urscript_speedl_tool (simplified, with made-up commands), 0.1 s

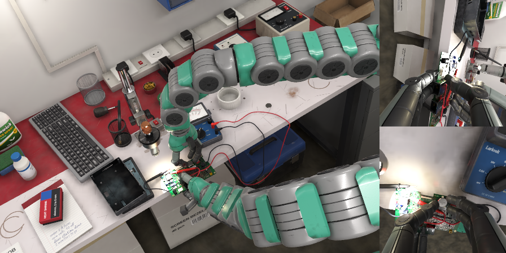R -174 1044 777, 0 100 0, 73 0 68, 13, tips 0 -15 146, 12 15 146, -12 15 146. L -190 1064 702, -54 55 64, -35 -84 42, 0, tips 0 11 144, 12 -4 147, -12 -5 147. Camera 1069, -12 75 65, 99 16 0

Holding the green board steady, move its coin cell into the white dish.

right: speedl(in_tool([-0.002, 0.001, 0.003, 0.00, 0.00, 0.00]), a=5)
right: rq_move(229)
right: set_thumb([0.000, 0.000, 0.000])
right: set_index([0.000, 0.000, 0.000])
right: set_middle([0.000, 0.000, 0.000])
left: speedl(in_tool([0.000, 0.000, 0.000, 0.00, 0.00, 0.00]), a=5)
left: rq_move(255)
left: set_thumb([0.000, -0.011, -0.006])
left: set_index([0.000, 0.010, -0.005])
left: set_middle([0.000, 0.000, 0.000])
